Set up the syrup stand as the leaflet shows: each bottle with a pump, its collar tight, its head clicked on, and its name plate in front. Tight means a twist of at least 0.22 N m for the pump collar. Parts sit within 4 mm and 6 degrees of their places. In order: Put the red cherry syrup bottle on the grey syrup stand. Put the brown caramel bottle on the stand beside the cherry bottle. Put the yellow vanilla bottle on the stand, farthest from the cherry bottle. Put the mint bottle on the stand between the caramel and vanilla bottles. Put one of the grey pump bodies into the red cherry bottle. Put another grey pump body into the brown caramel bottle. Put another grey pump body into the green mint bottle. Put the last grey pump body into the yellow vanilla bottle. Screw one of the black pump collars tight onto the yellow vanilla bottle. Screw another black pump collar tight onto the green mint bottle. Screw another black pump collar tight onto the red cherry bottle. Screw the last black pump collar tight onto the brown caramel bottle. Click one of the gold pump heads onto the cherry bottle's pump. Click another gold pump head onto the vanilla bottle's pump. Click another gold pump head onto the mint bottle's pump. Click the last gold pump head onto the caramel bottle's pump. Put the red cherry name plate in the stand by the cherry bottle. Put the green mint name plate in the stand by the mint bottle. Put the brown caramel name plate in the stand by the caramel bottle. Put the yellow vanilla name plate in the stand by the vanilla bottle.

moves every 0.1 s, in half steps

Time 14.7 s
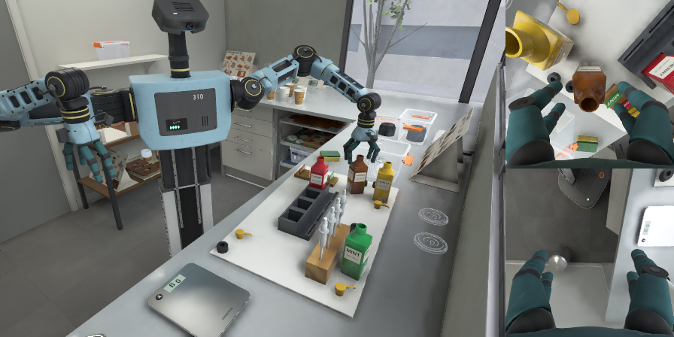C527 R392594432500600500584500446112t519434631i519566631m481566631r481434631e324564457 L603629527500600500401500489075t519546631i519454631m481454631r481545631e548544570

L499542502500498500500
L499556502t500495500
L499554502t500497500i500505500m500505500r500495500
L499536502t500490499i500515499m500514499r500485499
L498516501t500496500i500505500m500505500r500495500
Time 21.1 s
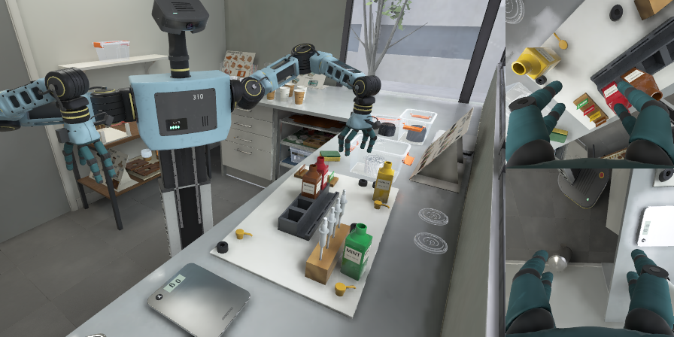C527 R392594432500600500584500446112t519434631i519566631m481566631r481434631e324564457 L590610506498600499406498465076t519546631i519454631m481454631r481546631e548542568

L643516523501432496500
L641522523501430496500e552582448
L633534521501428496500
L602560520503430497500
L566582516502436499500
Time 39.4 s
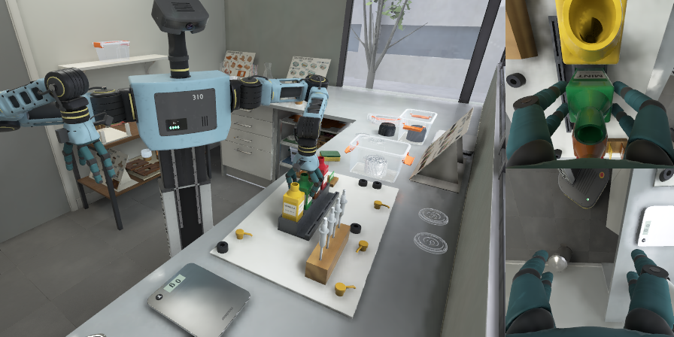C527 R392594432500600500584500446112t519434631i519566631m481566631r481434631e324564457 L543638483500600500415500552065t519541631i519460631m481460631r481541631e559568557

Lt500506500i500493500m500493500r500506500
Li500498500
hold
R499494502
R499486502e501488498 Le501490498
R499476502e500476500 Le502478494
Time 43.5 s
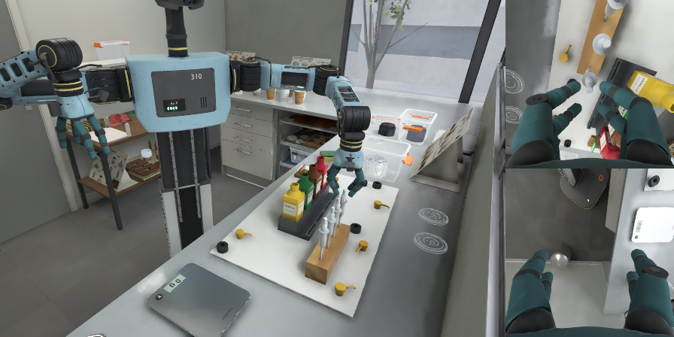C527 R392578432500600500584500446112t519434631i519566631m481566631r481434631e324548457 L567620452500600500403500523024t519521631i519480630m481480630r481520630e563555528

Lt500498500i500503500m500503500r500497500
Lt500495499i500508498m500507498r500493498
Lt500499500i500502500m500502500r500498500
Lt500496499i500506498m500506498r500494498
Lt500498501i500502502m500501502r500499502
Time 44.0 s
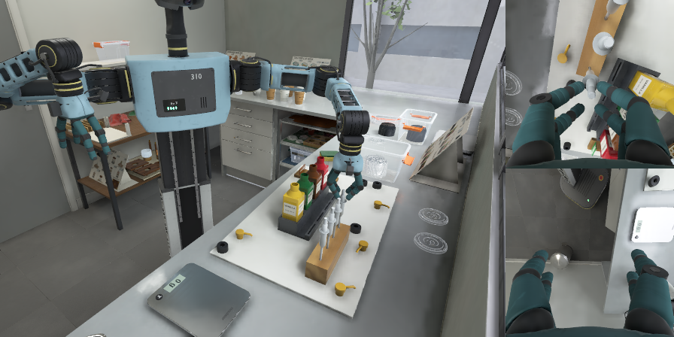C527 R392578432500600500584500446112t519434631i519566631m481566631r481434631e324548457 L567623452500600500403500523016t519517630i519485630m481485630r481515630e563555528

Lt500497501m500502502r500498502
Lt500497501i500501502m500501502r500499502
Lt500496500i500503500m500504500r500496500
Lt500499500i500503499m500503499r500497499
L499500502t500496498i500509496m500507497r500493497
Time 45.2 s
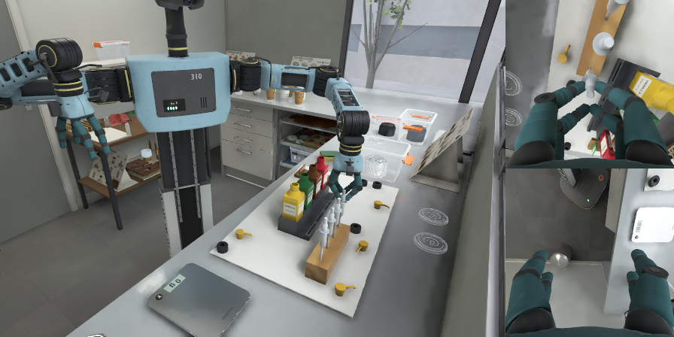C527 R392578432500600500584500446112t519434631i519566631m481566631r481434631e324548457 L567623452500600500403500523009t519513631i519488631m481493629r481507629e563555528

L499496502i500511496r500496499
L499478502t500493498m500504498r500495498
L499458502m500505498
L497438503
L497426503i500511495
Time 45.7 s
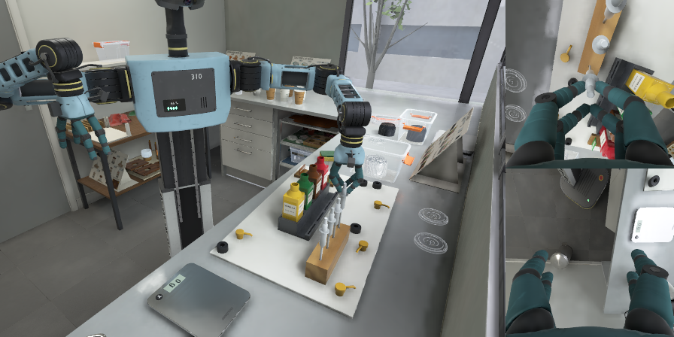C527 R392578432500600500584500446112t519434631i519566631m481566631r481434631e324548457 L567616452500600499403500523009t519513631i519488631m481494629r481507629e563554529

L498422508500496500500t500492497i500512495m500506497r500494497
L497420518500492500500
L494428550500486500500
L493438585500482500500
L491444616500478500500
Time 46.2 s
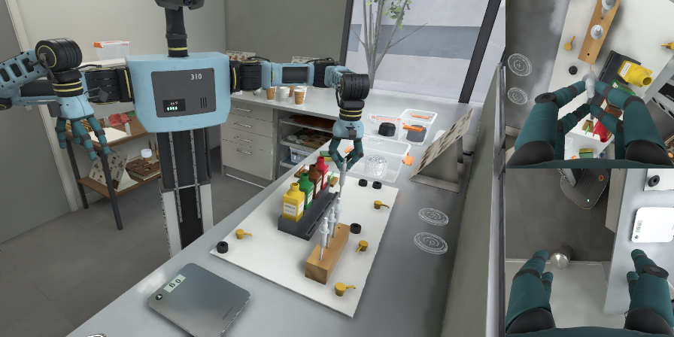C527 R392578432500600501584500446112t519434631i519566631m481566631r481434631e324548457 L566600462501600498401501515009t519513631i519488631m481494629r481506629e563550537

L490444632501474502500
L488444638501472502500
L488444640503472503500
Re500500500 L488444638504474501500e450516611
L488444638504474501500
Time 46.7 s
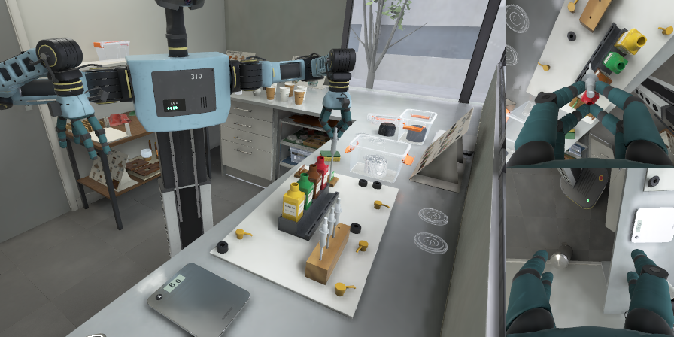C527 R392578432500600500584500446112t519434631i519566631m481566631r481434631e324548457 L564587492501600498400501494009t519513631i519488631m481494629r481506629e556551564

L487446637501474502500e434510602
L487448636501472502500e422490603
Re499498502 L487454627503474503500e412468594
L487464613503476503500e409456580
L491494576504482501500e423456560
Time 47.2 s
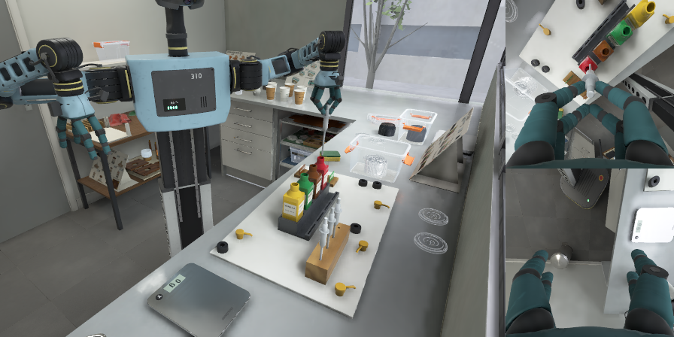C527 R392578432500600500584500446112t519434631i519566631m481566631r481434631e324548457 L561577520500600498403500475008t519513631i519488631m481494629r481506629e537549586

R498500499 L495520540
L500526515502494501500
hold
hold
hold
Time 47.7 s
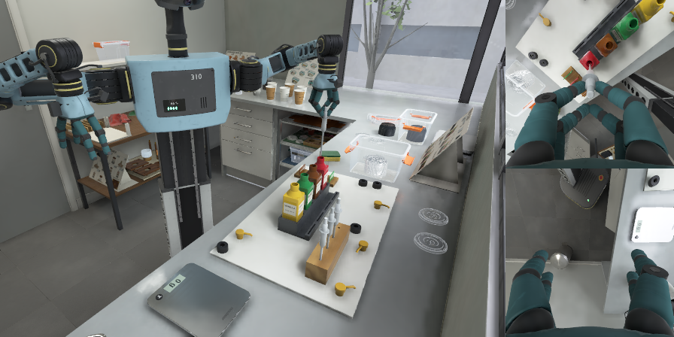C527 R392578432500600500584500446112t519434631i519566631m481566631r481434631e324549457 L561581523500600499404500471008t519513631i519488631m481494629r481506629e531545591

hold
L500516500502500501500
L502538499
L502564499
L502580501
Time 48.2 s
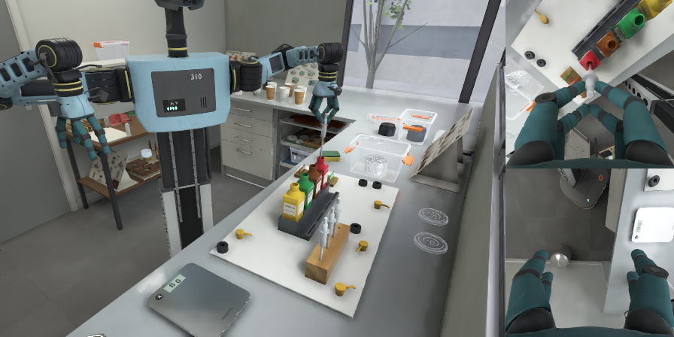C527 R392578432500600500584500446112t519434631i519566631m481566631r481434631e324549457 L562587523500600500404500471008t519513631i519488631m481494629r481506629e531545591

L499592502
L498596501e492500506
L498590501e497502503
L498580501e502504499
L498570501e502500501
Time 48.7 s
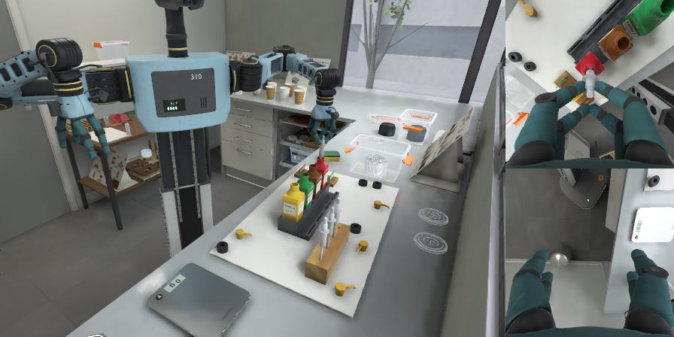C527 R392578432500600500584500446112t519434631i519566631m481566631r481434631e324549457 L562609523499600500404499471008t519513631i519488631m481494629r481506629e530545591

L498560501e504500499
L498554501e507502496
L498546501
L498532501
hold
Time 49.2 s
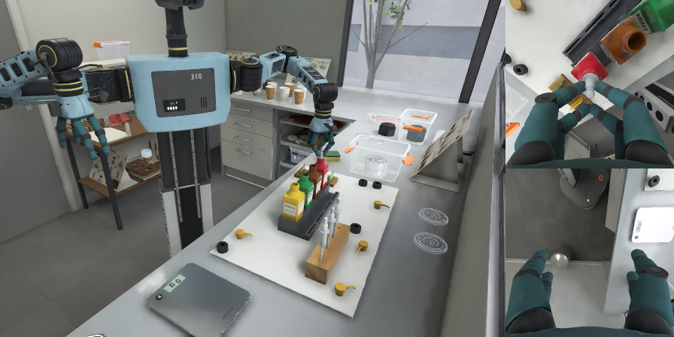C527 R392578432500600500584500446112t519434631i519566631m481566631r481434631e324548457 L562619523500600500404499471008t519513631i519488631m481494629r481506629e532545590

hold
hold
L499500502500502500500
hold
L499498502t500496499i500506498m500503499r500497499
L500496500t500499500i500499500m500501500r500501500
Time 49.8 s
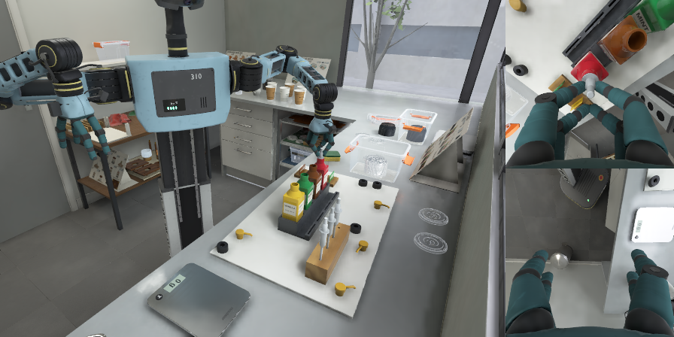C527 R392578432500600500584500446112t519434631i519566631m481566631r481434631e324548457 L562620523500600500404500472009t519513631i519488631m481494629r481506629e532545590

L500496500t500502500i500498500m500498500r500502500
Lt500504500i500496500m500496500r500504500
Lt500509500i500492500m500489501r500509501
L499498502t500507500m500489502r500510502
L499486502t500504500m500490502r500509502
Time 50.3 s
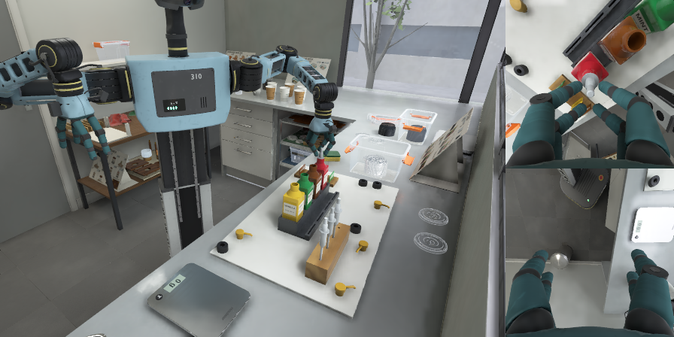C527 R392578432500600500584500446112t519434631i519566631m481566631r481434631e324548457 L562619523500600500404500472021t519519631i519482632m481488630r481512630e532545590

L499464502m500494501r500506501
L498446493500502500500t500502500i500497500m500493501r500507501
L498436479500510500500m500495500r500506500
L498446448500520500500m500496500e541510474
L499466408500528500500e579518441
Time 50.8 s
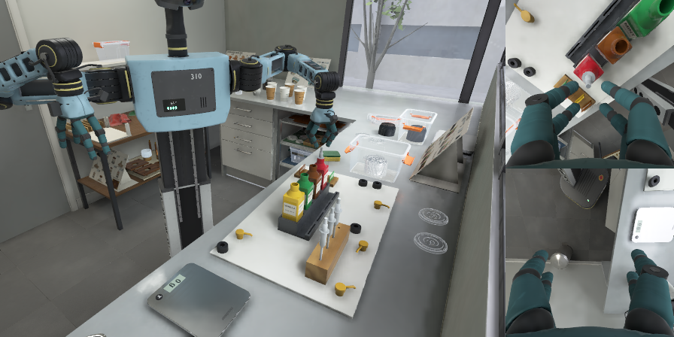C527 R392578432500600500584500446112t519434631i519566631m481566631r481434631e324548457 L562610521500600500403500475030t519523631i519477632m481478631r481523631e533545589

L500486375500534500500e605522407
L499496354500536500500
L497500346500538500500
L496500343498538499500
L494500345498540499500
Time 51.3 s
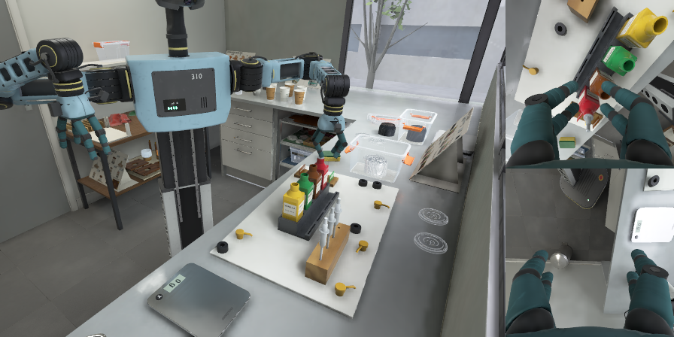C527 R392578432500600500584500446112t519434631i519566631m481566631r481434631e324548457 L562607488499600501400499504031t519524631i519476632m481476631r481524631e556549564

L494498345498540499500
L494498345498540499500
L495498345497540497500
L495504353497538497500e502510353
L495510368497536497500e489510368
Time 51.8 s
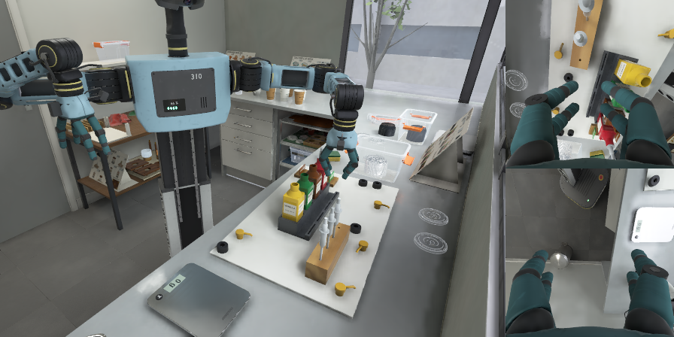C527 R392578432500600500584500446112t519434631i519566631m481566631r481434631e324548457 L561607453499600501406499534031t519524631i519476632m481476631r481524631e563555529

L496522401497530497500e486506403
L499538446497520497500e488514445
L501540482
hold
hold
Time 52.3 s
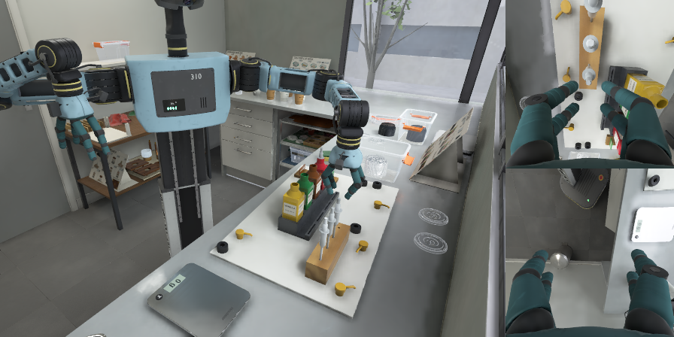C527 R392578432500600500584500446112t519434631i519566631m481566631r481434631e324548457 L561614440500600501412500547031t519524631i519476632m481476631r481524631e561557516

L501502502
hold
hold
hold
L499518504499500502500t500495500i500504499m500505500r500495500
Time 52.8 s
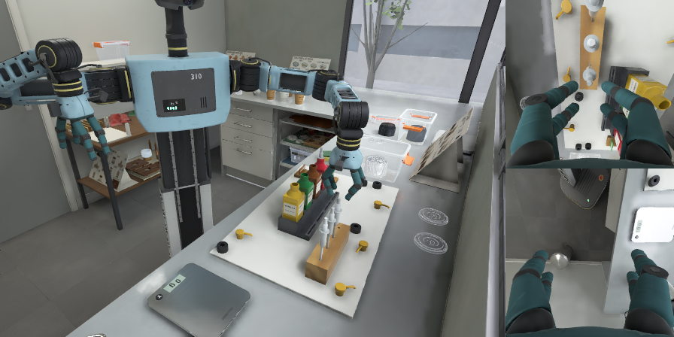C527 R392578432500600500584500446112t519434631i519566631m481566631r481434631e324548457 L561614440501600500412500547031t519524631i519476632m481476631r481524631e561557517

L499536504
L499548502t500498500i500502499m500502500r500498500
L499546502t500496499i500508499m500506499r500495499
L499532502t500499500i500502500m500501500r500499500
hold
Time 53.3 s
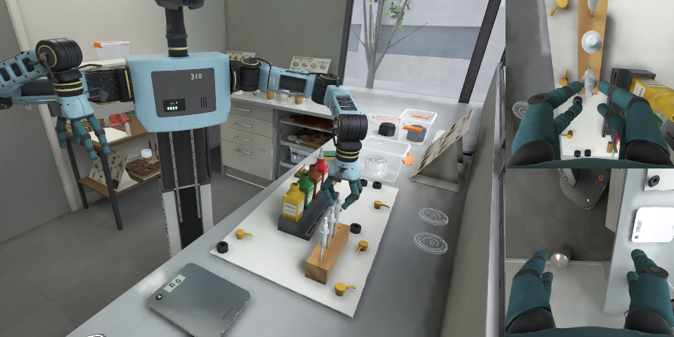C527 R392578432500600500584500446112t519434631i519566631m481566631r481434631e324548457 L561622440500600500412499547021t519519631i519482631m481481631r481519631e561560516

Lt500501500
Lt500495500i500504500m500504500r500496500
hold
Lm500505500r500496500
Lt500495500i500504500m500505500r500496500
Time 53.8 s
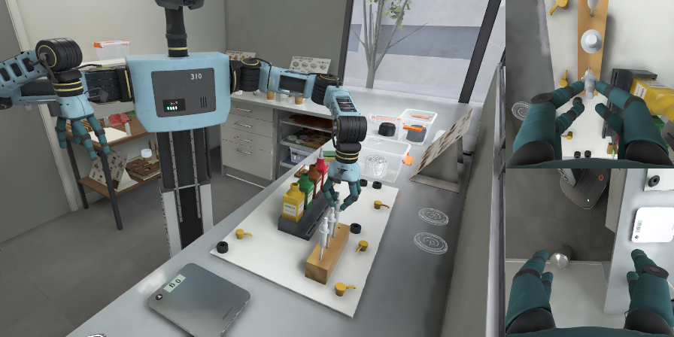C527 R392578432500600500584500446112t519434631i519566631m481566631r481434631e324548457 L561623440500600500412500547013t519514631i519485631m481485631r481516631e561560516

Li500504500m500505500r500496500
Lt499500500i500499500r500496500
Lt500498499i500502499m500501499r500499499
Lt500495498i500508497m500505498r500495498
Lt500491497i500513495m500509496r500491496
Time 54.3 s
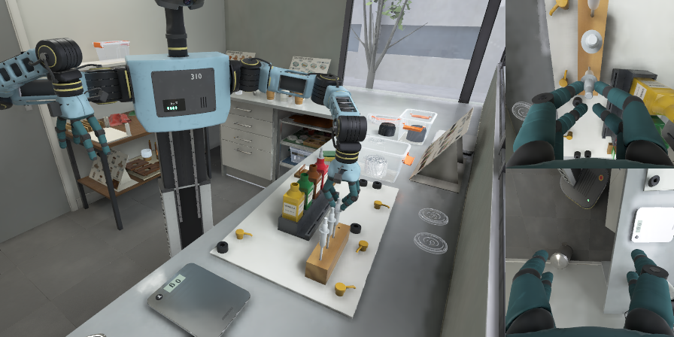C527 R392578432500600500584500446112t519434631i519566631m481566631r481434631e324548457 L561623440500600500412500547011t519512631i519485631m481490630r481512630e561560516

Lt500492497m500509496
Lt500492497
Li500513495
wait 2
L499476502
L499452502
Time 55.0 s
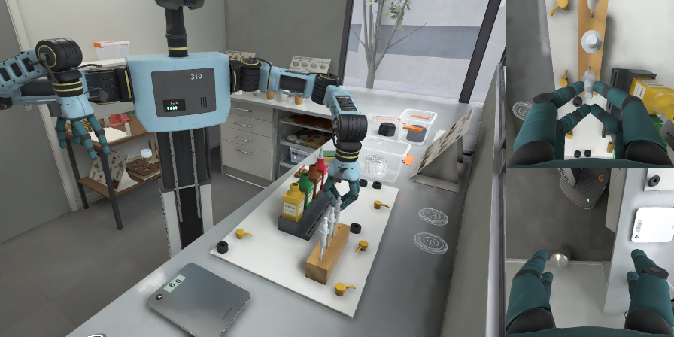C527 R392578432500600500584500446112t519434631i519566631m481566631r481434631e324548457 L561621440500600500412500547009t519511631i519486631m481495628r481507628e561560516

L499430502
L498422506
L498418514
L496418530
L494426567
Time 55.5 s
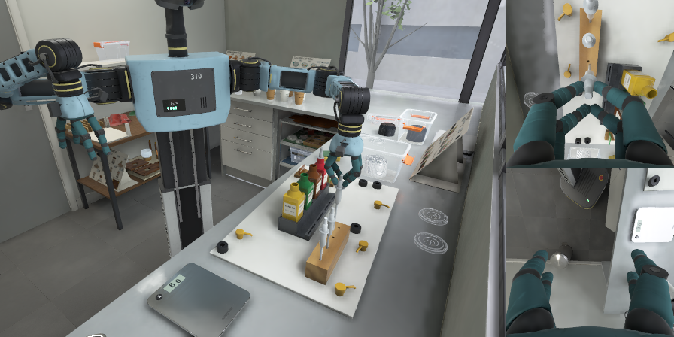C527 R392578432500600500584500446112t519434631i519566631m481566631r481434631e324548457 L561604443500600499412500547009t519511631i519486631m481495628r481507628e562555519

L490432601
L489436630
L485434641
L486436648
L484436647
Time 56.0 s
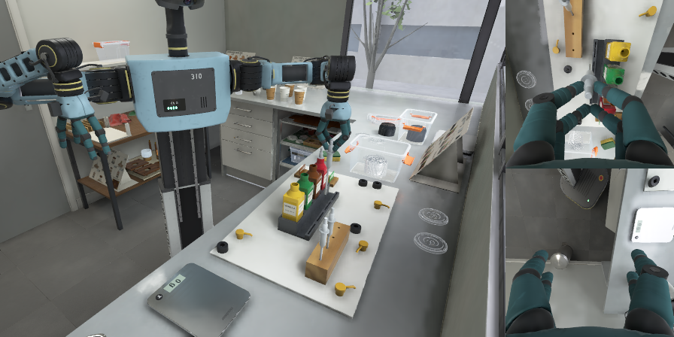C527 R392578432500600500584500446112t519434631i519566631m481566631r481434631e324548457 L558589472501600498412501547009t519511631i519486631m481495628r481507628e562550544

L484436645
L485436643e456498619
L487442636e450508606
L487456621e445508593
L489490584e454500568
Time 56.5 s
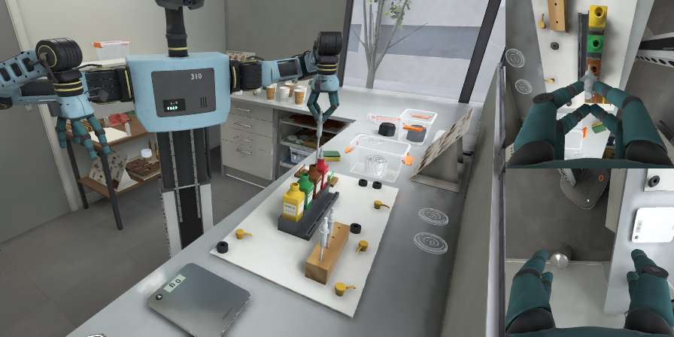C527 R392578432500600500584500446112t519434631i519566631m481566631r481434631e324548457 L555577501500600498412501547009t519511631i519486631m481495628r481507628e552550571

L493520548e464490548
L497526520e477486529
L498514506502502501500e491490510
hold
L499500502
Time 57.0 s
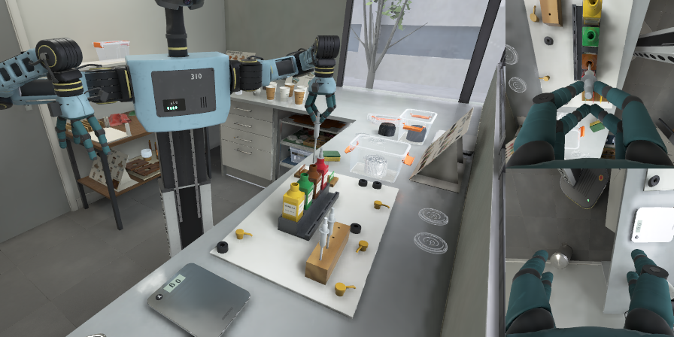C527 R392578432500600500584500446112t519434631i519566631m481566631r481434631e324548457 L555580505500600500412500548009t519511631i519486631m481495628r481507628e547548577

hold
L499502504
L499516502
L500536500500498500500
L500558500
